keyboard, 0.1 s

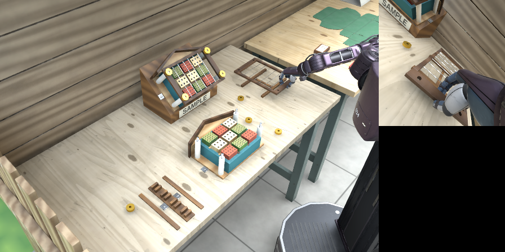R 445 1027 1407, -9 99 8, -71 -12 69, 16, tips 13 26 104, 19 54 106, 7 54 105, -8 33 51, -17 32 45. Base. Camera 1076, 0 67 74, 100 0 0

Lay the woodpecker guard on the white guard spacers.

> r1 x15
